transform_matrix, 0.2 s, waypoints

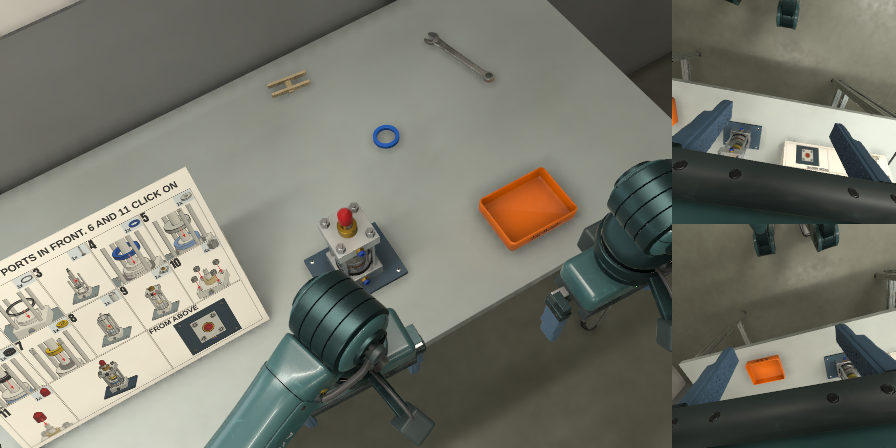R 340 -93 323, 0 0 -100, 0 100 0, 110. L 378 175 324, 0 0 -100, 0 100 0, 110. Base. Camera 195 208 1019, 47 -12 -88, -44 -89 -11
right matrix: -1.000 0.000 0.000 0.340 0.000 1.000 0.000 -0.093 0.000 0.000 -1.000 0.323; gripper: 0.110
left matrix: -1.000 0.000 0.000 0.378 0.000 1.000 0.000 0.175 0.000 0.000 -1.000 0.324; gripper: 0.110
base: 0.000 0.000 0.000

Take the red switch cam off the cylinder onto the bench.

right matrix: -1.000 0.000 0.000 0.340 0.000 1.000 0.000 -0.093 0.000 0.000 -1.000 0.322
left matrix: -1.000 0.000 0.000 0.378 0.000 1.000 0.000 0.175 0.000 0.000 -1.000 0.325
base: 0.049 0.021 0.010
